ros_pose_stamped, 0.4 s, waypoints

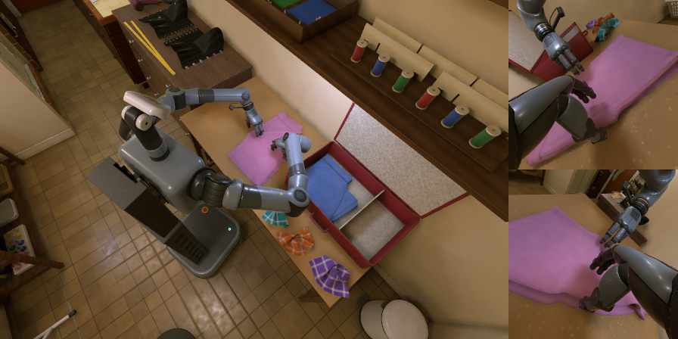R 555 -202 55, 1 3 -100, 20 98 3, 62, tips 17 8 124, 27 86 125, 6 86 124, -13 40 67. L 597 10 47, -3 -4 -100, 20 98 -5, 68, tips 17 -7 124, 28 -91 125, 6 -92 125, -13 -41 67. Base. Camera -113 -524 1218, 38 28 -88, 60 -80 0
right_pose: {position: {x: 0.5547, y: -0.2016, z: 0.0554}, orientation: {x: 0.100, y: 0.995, z: 0.017, w: 0.002}}
right_gripper: {position: 0.0618}
right_thumb: {thumb_x: 0.0171, thumb_y: 0.0078, thumb_z: 0.1238}
right_index: {index_x: 0.0271, index_y: 0.0861, index_z: 0.1248}
right_middle: {middle_x: 0.0056, middle_y: 0.0861, middle_z: 0.1245}
right_ring: {ring_x: -0.0131, ring_y: 0.0401, ring_z: 0.0668}
left_pose: {position: {x: 0.5974, y: 0.0097, z: 0.0472}, orientation: {x: -0.098, y: -0.995, z: 0.023, w: 0.014}}
left_gripper: {position: 0.0680}
left_thumb: {thumb_x: 0.0165, thumb_y: -0.0071, thumb_z: 0.1237}
left_index: {index_x: 0.0276, index_y: -0.0907, index_z: 0.1248}
left_middle: {middle_x: 0.0056, middle_y: -0.0924, middle_z: 0.1247}
left_ring: {ring_x: -0.0131, ring_y: -0.0405, ring_z: 0.0668}
base: {forward: 0.0000, left: 0.0000, turn_left: 0.000}

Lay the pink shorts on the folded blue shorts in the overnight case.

right_pose: {position: {x: 0.5546, y: -0.2012, z: 0.0450}, orientation: {x: 0.099, y: 0.995, z: 0.018, w: 0.003}}
right_gripper: {position: 0.0625}
right_thumb: {thumb_x: 0.0172, thumb_y: 0.0078, thumb_z: 0.1239}
right_index: {index_x: 0.0273, index_y: 0.0859, index_z: 0.1247}
right_middle: {middle_x: 0.0056, middle_y: 0.0859, middle_z: 0.1244}
right_ring: {ring_x: -0.0133, ring_y: 0.0398, ring_z: 0.0658}
left_pose: {position: {x: 0.5971, y: 0.0031, z: 0.0391}, orientation: {x: -0.098, y: -0.994, z: 0.041, w: 0.015}}
left_gripper: {position: 0.0624}
left_thumb: {thumb_x: 0.0165, thumb_y: -0.0077, thumb_z: 0.1237}
left_index: {index_x: 0.0275, index_y: -0.0857, index_z: 0.1248}
left_middle: {middle_x: 0.0056, middle_y: -0.0883, middle_z: 0.1245}
left_ring: {ring_x: -0.0132, ring_y: -0.0405, ring_z: 0.0669}
base: {forward: 0.0000, left: 0.0000, turn_left: 0.001}
